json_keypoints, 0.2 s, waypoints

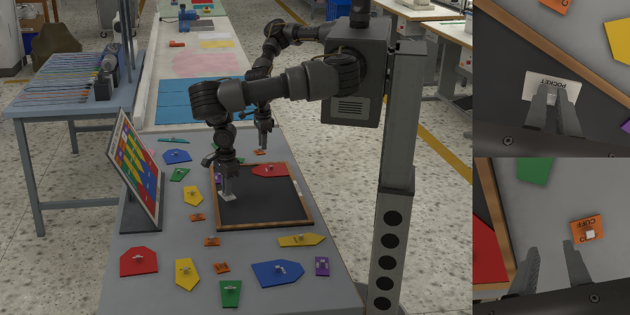R 423 -238 63, 0 0 -100, 51 -86 0, 31. L 443 187 67, 0 1 -100, 69 -72 -1, 12. Base. Camera -82 1734 955, 27 -86 -42, -96 -29 -2
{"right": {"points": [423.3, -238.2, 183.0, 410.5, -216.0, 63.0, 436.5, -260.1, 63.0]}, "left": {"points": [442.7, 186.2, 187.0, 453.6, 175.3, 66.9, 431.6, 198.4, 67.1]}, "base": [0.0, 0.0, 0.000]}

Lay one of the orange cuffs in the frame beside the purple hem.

{"right": {"points": [440.6, -270.2, 179.8, 427.0, -248.4, 59.8, 454.5, -291.6, 59.8]}, "left": {"points": [470.6, 130.3, 187.8, 476.0, 122.6, 67.8, 465.1, 139.4, 67.9]}}
